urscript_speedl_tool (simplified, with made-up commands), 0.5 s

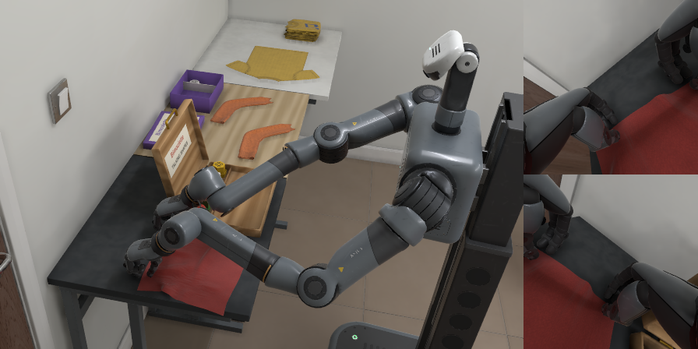R -209 1086 1215, -4 100 -2, -97 -3 23, 9, tips 17 35 123, 25 61 124, 6 61 125, -13 40 67. L -251 1086 1064, -3 100 4, 97 4 -22, 11, tips 17 -34 123, 25 -61 125, 6 -61 124, -13 -40 67. Base. Camera 1102, 3 58 81, 100 -5 0

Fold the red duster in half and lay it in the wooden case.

right: speedl(in_tool([-0.004, -0.052, -0.014, -0.01, 0.00, 0.00]), a=5)
right: rq_move(126)
right: set_thumb([-0.002, -0.052, -0.001])
right: set_index([0.002, 0.029, 0.000])
right: set_middle([0.000, 0.032, -0.001])
right: set_ring([0.000, 0.000, 0.000])
left: speedl(in_tool([-0.005, 0.054, -0.016, 0.00, 0.00, 0.00]), a=5)
left: rq_move(139)
left: set_thumb([0.000, 0.047, 0.000])
left: set_index([0.002, -0.028, 0.001])
left: set_middle([0.000, -0.028, 0.000])
left: set_ring([0.000, 0.000, 0.000])
set_base([0.001, 0.000, -0.002])
